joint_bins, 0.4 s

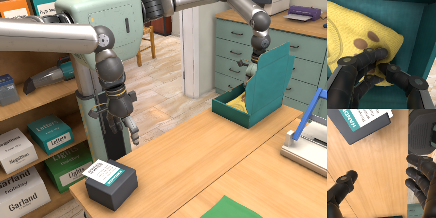R joints 116 46 -113 121 -72 14 -11, 460 -193 165, 0 9 -100, -100 8 0, 80, tips 0 -49 145, 23 48 147, 0 48 147, -23 48 147. L joints 108 64 -124 94 -72 7 28, 503 449 71, 0 -2 -100, 1 100 -2, 0, tips 0 4 141, 23 0 143, 0 -13 148, -23 0 143. Torso joints 791. Base. Camera 1128 -559 706, -67 52 -52, 65 76 -7

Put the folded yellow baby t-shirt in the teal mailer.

128 128 128 128 128 128 128 163 128 128 128 128 128 128 128 128 128 128 128 128 122 127 126 126 133 119 129 0 128 128 128 128 128 128 128 128 128 128 128 128 128 128 128 128
